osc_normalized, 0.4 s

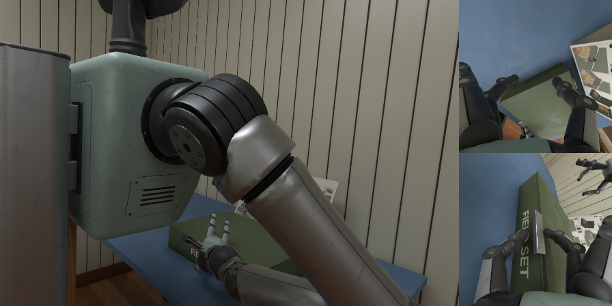R 364 121 877, 44 85 -30, 55 1 84, 25, tips 0 -22 145, 23 103 129, 0 21 146, -23 103 129. L 606 431 1002, 0 -1 -100, 83 -55 1, 57, tips 0 38 145, 23 -102 130, 0 -36 146, -23 -102 129. Base. Camera -184 -531 1266, 69 72 -11, 73 -68 7

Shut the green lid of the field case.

[-0.179, -0.194, 0.112, 0.000, 0.000, 0.000, 0.11, 0.000, -0.076, 0.001, 0.000, 0.000, 0.000, 0.000, 0.074, 0.002, 0.000, 0.000, 0.000, -0.003, -0.001, 0.002, 0.000, 0.000, 0.000, 0.09, 0.000, 0.000, 0.000, 0.000, 0.000, 0.000, 0.000, 0.000, 0.000, 0.000, 0.000, 0.000, 0.000, 0.000, 0.000]
